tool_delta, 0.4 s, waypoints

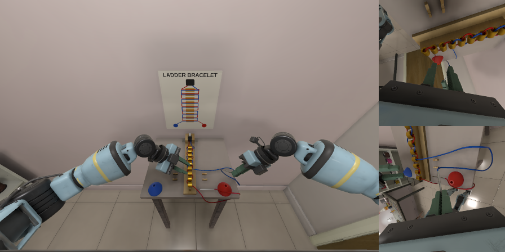R 191 483 272, -55 83 -3, 82 55 19, 3. L -16 498 305, 70 71 0, 35 -34 87, 26. Base. Head 0 40. Camera 620, 0 64 77, 100 0 0

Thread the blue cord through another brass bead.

R512438556521506522497 L460510535500499528500
